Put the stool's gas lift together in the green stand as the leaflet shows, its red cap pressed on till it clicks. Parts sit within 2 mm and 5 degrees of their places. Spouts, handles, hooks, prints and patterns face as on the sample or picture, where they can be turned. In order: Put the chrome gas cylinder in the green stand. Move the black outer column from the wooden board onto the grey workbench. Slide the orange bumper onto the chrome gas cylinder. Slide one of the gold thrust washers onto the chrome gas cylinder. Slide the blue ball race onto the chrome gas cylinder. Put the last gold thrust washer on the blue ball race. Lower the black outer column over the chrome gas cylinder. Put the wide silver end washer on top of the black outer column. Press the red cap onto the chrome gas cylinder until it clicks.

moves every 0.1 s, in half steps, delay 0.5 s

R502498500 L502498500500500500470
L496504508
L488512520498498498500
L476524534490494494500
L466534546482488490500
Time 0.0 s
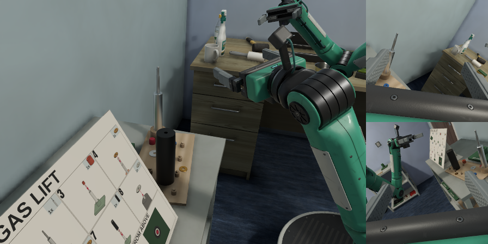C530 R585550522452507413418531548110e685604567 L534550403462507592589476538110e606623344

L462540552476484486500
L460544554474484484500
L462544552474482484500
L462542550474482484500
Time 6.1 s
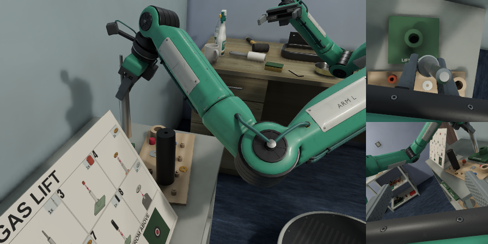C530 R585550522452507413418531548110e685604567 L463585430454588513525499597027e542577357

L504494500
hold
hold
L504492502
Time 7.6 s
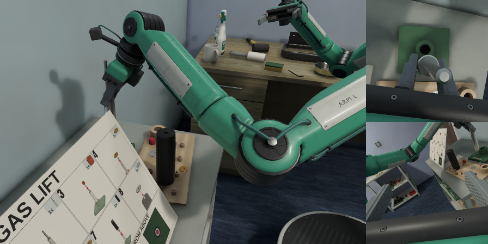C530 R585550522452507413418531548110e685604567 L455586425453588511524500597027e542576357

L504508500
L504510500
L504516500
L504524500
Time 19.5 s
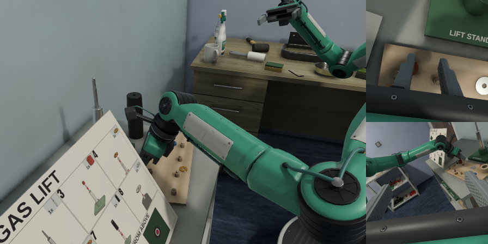C530 R585551522452507413418532548110e685604567 L476626405452588506513500599035e561579330

hold
L504498500
L504506500
L504516500
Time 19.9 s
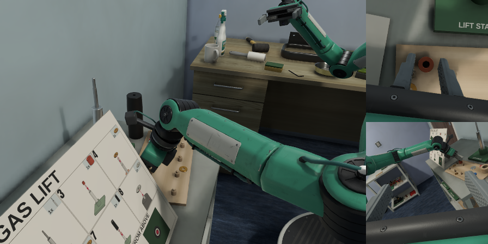C530 R585550522452507413418531548110e685604567 L478627400454588512524500597035e564569323

L502522498
L502524498
L504516500
L504506500
hold
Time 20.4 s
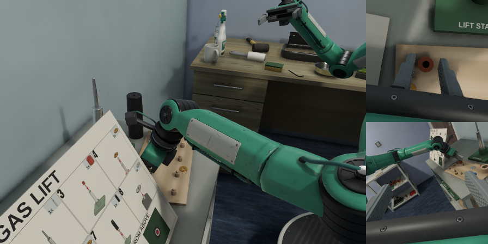C530 R585550522452507413418531548110e685604567 L478627400454588512524500597035e564570323

L502498500500500500482
hold
hold
hold
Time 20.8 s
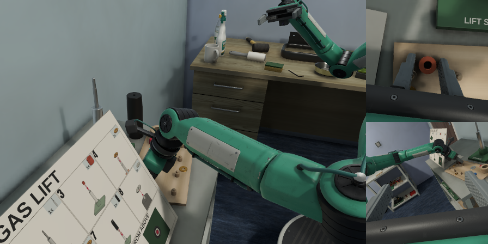C530 R585550522452507413418531548110e685604567 L478632400454588512524500597035e565573324

L504494500
L504478500
L502456502
L494428508500502500500
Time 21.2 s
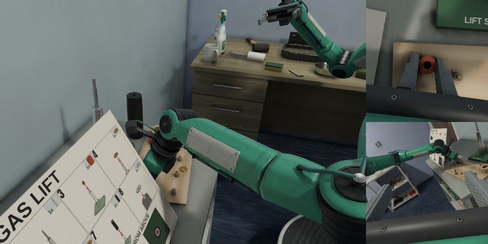C530 R585550522452507413418531548110e685604567 L478632400454588512524499597024e565573324

L486406516500504500500
L480396524500506500500
L474396532500508500500
L470398536500508500500
L466400538500508500500
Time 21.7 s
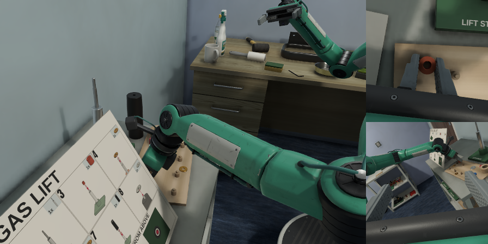C530 R585550522452507413418531548110e685604567 L478628400454588512524500597023e564570324

L464402540500508500500
L462402542500508502500
L460402544500508502500
L460406544500508500500
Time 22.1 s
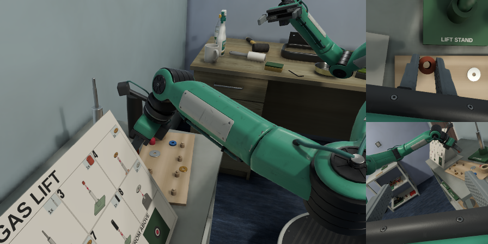C530 R585550522452507413418531548110e685604567 L473608405454588513528500596023e559567327

L460416542500508500500
L464432536500506502500
L470452528
L478470518
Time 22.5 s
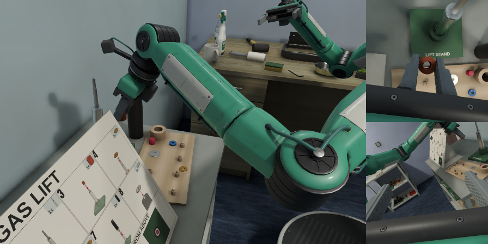C530 R585550522452507413418531548110e685604567 L465587414455588516534500594023e549570340

L490486510
hold
hold
hold
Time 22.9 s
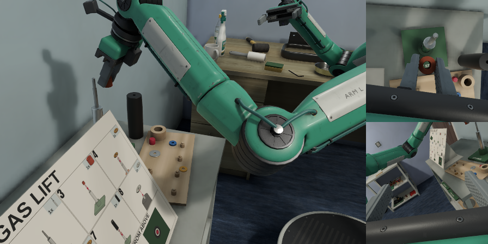C530 R585550522452507413418531548110e685604567 L456570423457588518539500592023e539567356

L490498504
L478500510
L476500512
L482502508
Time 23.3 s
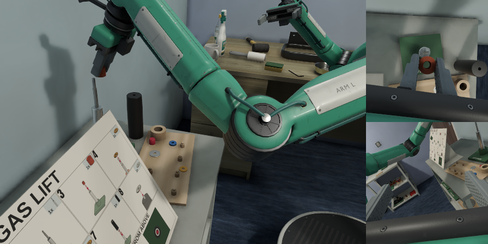C530 R585550522452507413418531548110e685604567 L453567425456588518539500592023e536566361

L492504504
L500506500
L504508500
L504510500
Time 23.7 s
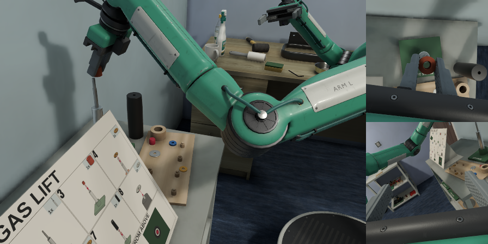C530 R585550522452507413418531548110e685604567 L449567427456588518539500592023e535565363

L504518500
L504524500e506520502
L504526500
L502524500
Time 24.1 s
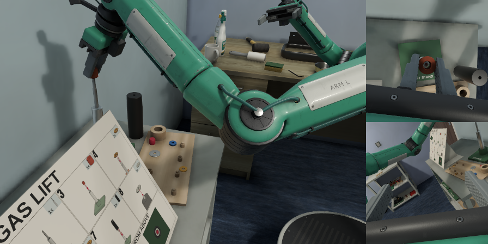C530 R585550522452507413418531548110e685604567 L447568427456588518539500592023e535565366

L502518500
L504512500
L504504500
hold
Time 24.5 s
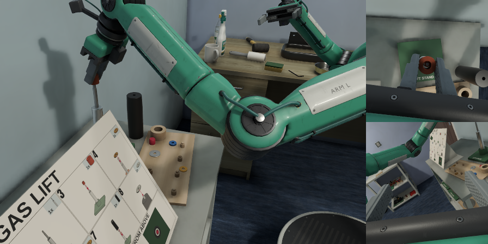C530 R585550522452507413418531548110e685604567 L448573427456588519539500592023e536568365

hold
L504508500
L504522500
L502532500
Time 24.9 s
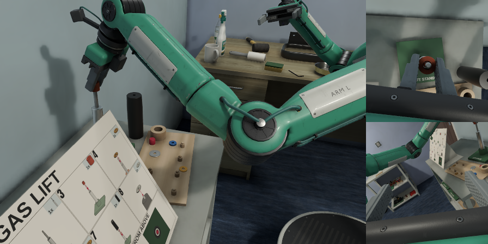C530 R585550522452507413418531548110e685604567 L447578427456588518539500592023e537570364

L502536500
L504536500
L504528500
L504518500
L504512500
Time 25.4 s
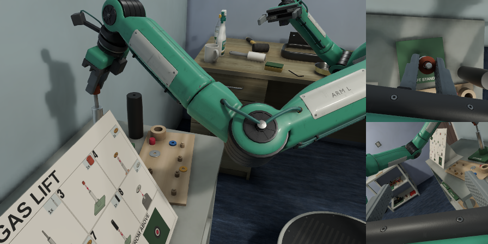C530 R585550522452507413418531548110e685604567 L447580427456588518539500592023e537571363

hold
hold
hold
L502498502500500500514
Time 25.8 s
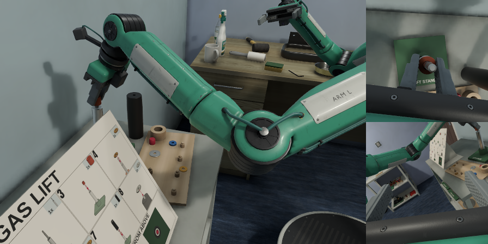C530 R585550522452507413418531548110e685604567 L447588427456588519539500592023e539574362

hold
hold
hold
L514494496
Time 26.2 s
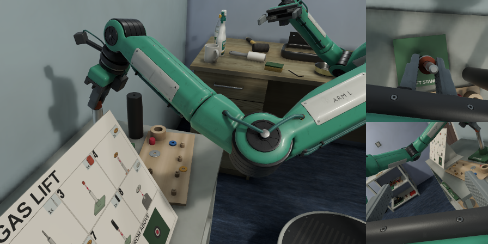C530 R585550522452507413418531548110e685604567 L448590427456588519539500592023e539574361

L532492488
L552502472500498500497
L572518455500490500500
L580536443500484500500
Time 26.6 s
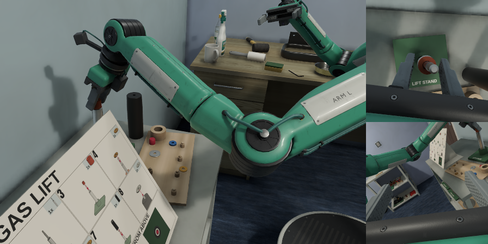C530 R585550522452507413418531548110e685604567 L447590428456588519539500592037e539574361

L578552437500478500500e553494414
L572564437500476498500
L570574437500474498500
L566574437500474498500
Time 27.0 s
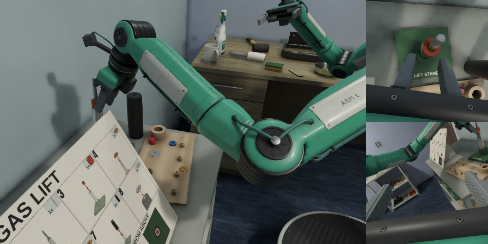C530 R585550522452507413418531548110e685604567 L455591423455588518538500593034e542574355

L564576437500474498500
L558574442500476500500e534458454
L552568448498478500500e528466464
L542554458498484498500e520482478
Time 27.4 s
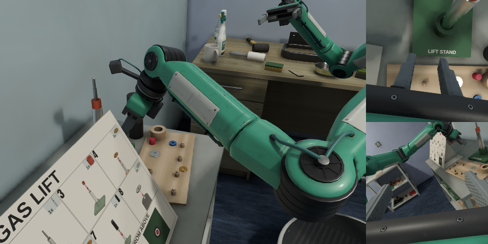C530 R585550522452507413418531548110e685604567 L471603410453588511522500598034e553572336

L532540470
L520522484
L510508492
hold
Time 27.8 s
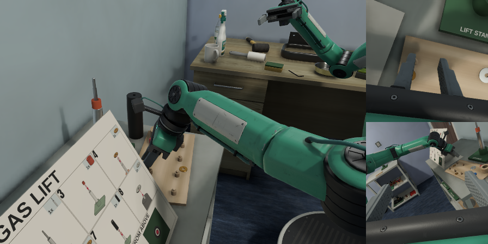C530 R585550522452507413418531548110e685604567 L483619398452588502504499600034e563562322

hold
hold
hold
hold
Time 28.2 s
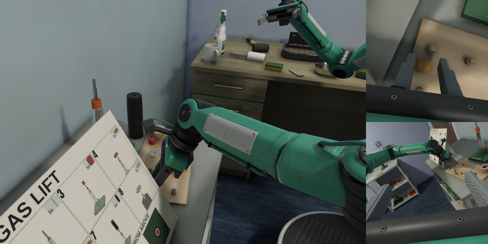C530 R585550522452507413418531548110e685604567 L488627392453588499498500600034e566559318

L504498498
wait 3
L504508500
L504518500
L502526500
L502526500
L502518500
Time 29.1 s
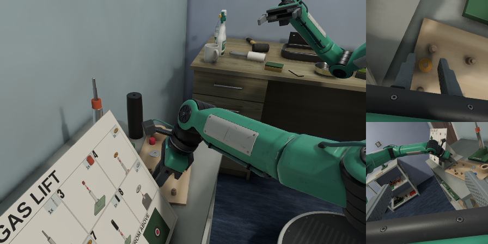C530 R585550522452507413418531548110e685604567 L488627392453588499498500600034e566559318

L502506500
hold
hold
L504504498500500500484
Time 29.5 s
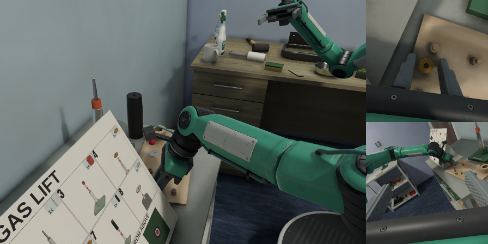C530 R585550522452507413418531548110e685604567 L488632392453589499498500600034e566562319

hold
hold
hold
L502500498
L502486498
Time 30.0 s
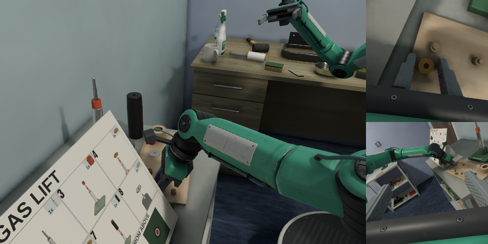C530 R585550522452507413418531548110e685604567 L488633392453588499498500600034e567564319

L502464500
L494432508500502500500e484454500
L484410518500506500500e478450506
L472402528500510500500e478482514
L466404534500514500500e478522524
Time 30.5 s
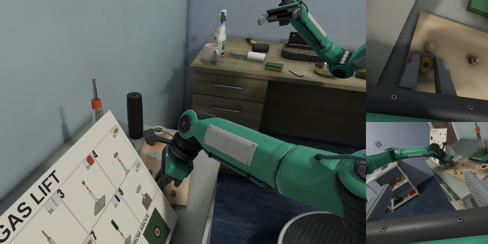C530 R585550522452507413418531548110e685604567 L488633393453588499498500600022e567564319

L460410540500514500500e474554536
L458414542500514500500e466560548
L456414546500516500500e458556560
L452412548502516500500
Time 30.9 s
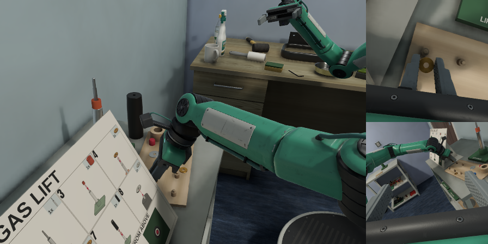C530 R585550522452507413418531548110e685604567 L486621394453588500500500600022e564556319

L450414550502516502500
L448418550500516502500e447512576
L446418552500516502500
L446420550500514502500
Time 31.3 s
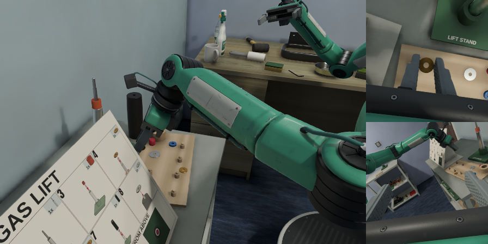C530 R585550522452507413418531548110e685604567 L477603402454589505511500599022e559563326

L450430546500512502500
L456444540500510502500
L466460530
L476474520
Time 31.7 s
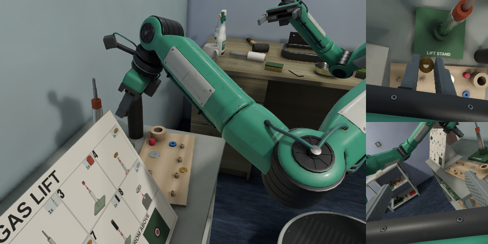C530 R585550522452507413418531548110e685604567 L466585413455589511523500597022e548569341

L488486508
hold
hold
L504498500
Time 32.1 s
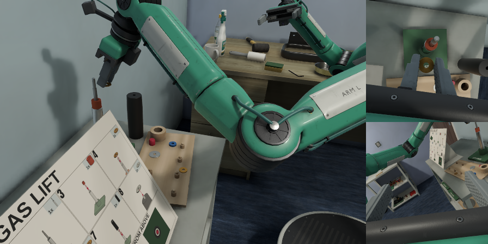C530 R585550522452507413418531548110e685604567 L455571423456589515532500595022e538567358

hold
hold
hold
hold
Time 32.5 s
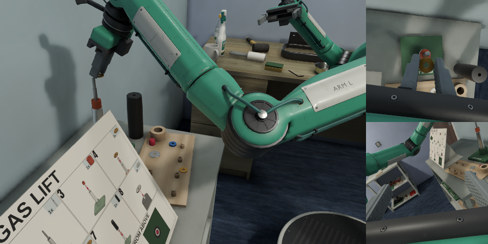C530 R585550522452507413418531548110e685604567 L451568426456588515533500594022e536565363

L502496502
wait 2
L504498500
L500498500
L490498504
L484498508
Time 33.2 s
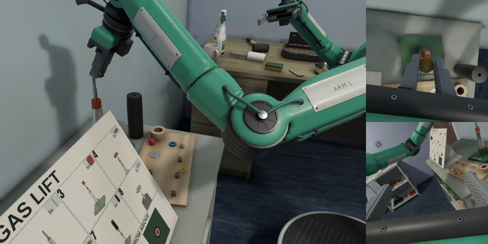C530 R585550522452507413418531548110e685604567 L451568426456588515533500595022e536566363

L484500508
L490502504
L498504500
L502506500
L504508500
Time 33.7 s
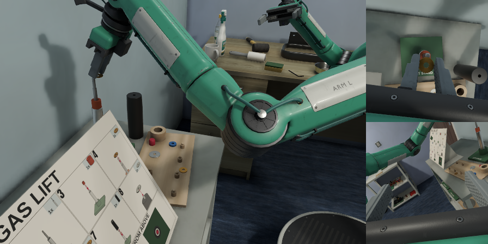C530 R585550522452507413418531548110e685604567 L450568426456588515533500595022e535565364

L504512500
L504518500
L502522500
L502520500
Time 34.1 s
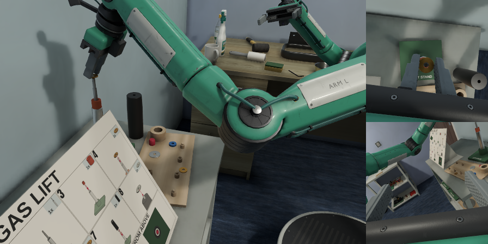C530 R585550522452507413418531548110e685604567 L447569427456588515533500595022e534565366

L504516500
L504510500
L504506500
hold
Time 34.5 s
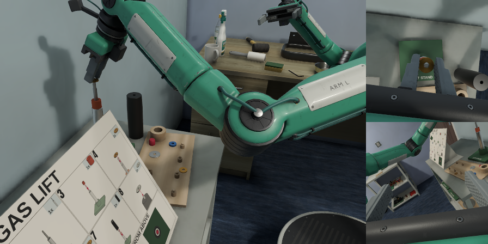C530 R585550522452507413418531548110e685604567 L447572427456588515533500594022e535567365

hold
hold
L502500500500500500514
hold
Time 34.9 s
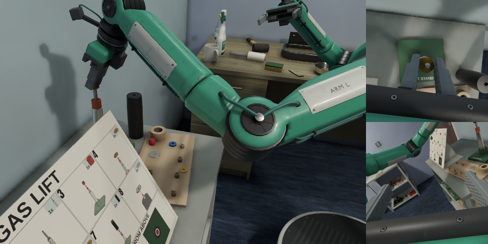C530 R585550522452507413418531548110e685604567 L447577427456588515533500595022e536568364

hold
hold
L512498498
L530504494
L550516492
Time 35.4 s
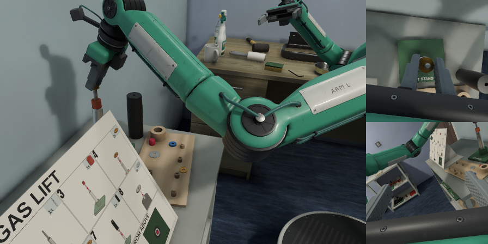C530 R585550522452507413418531548110e685604567 L447577427455588515533500595029e536568364

L572534495
L584552509e532530456
L584564525
L580570535500500498497
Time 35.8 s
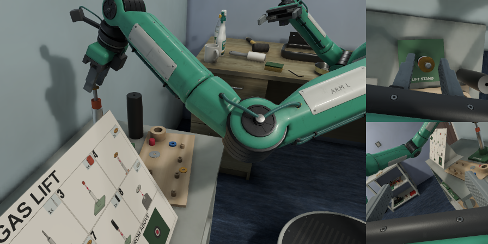C530 R585550522452507413418531548110e685604567 L448577427455588515533500595036e536568363

L576572541
L572576545
L570578547
L568578547
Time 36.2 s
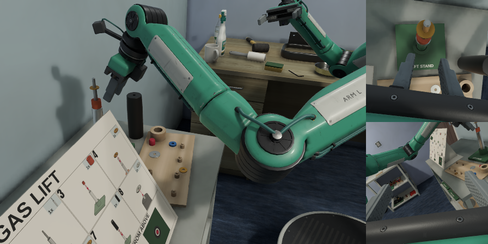C530 R585550522452507413418531548110e685604567 L461585427455588515533500595036e542572353

L568576547
L564574543
L556568538
L544554528
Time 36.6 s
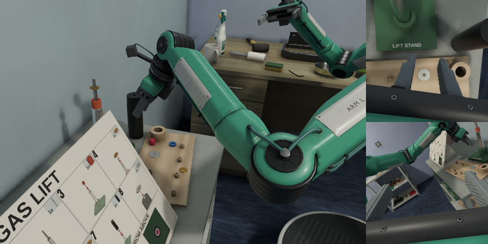C530 R585550522452507413418531548110e685604567 L477601435456588515532500595033e547579350

L534538520
L522524512
hold
hold
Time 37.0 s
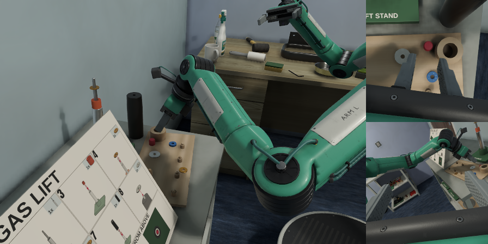C530 R585550522452507413418531548110e685604567 L491618445456588515532500595033e551588352

hold
L502496498500500502500
hold
L500500494
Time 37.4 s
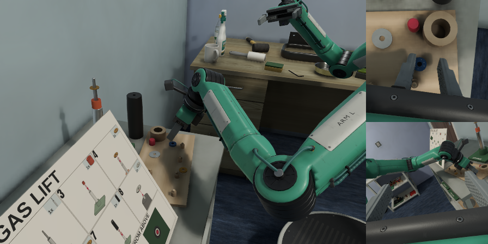C530 R585550522452507413418531548110e685604567 L499627450456588515532500595033e553593354

L496502490
L496508488
L498514490
L500520492
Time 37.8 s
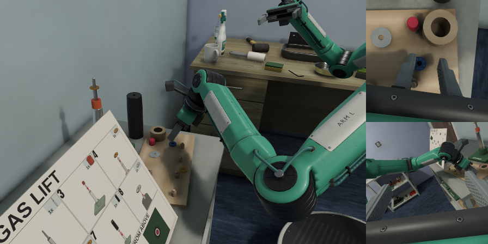C530 R585550522452507413418531548110e685604567 L499627450455588515532500595033e553593354

L502522496
L502516500
L502508502
hold
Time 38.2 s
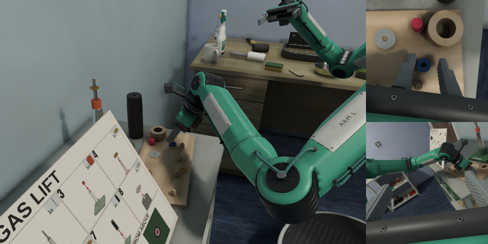C530 R585550522452507413418531548110e685604567 L498629448455588515532500595033e554593353

hold
L502502500500500500483
hold
hold
